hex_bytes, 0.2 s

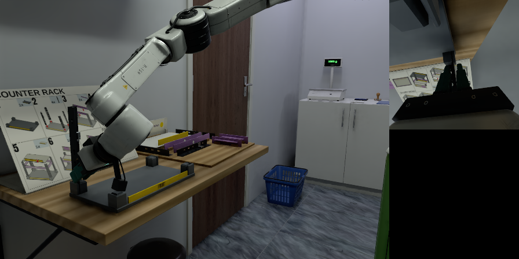R -281 252 740, -66 60 45, -56 1 -83, 16. Base. Camera 318, 0 18 98, 100 0 0

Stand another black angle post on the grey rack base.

8027F16E27F3814811D38800800800
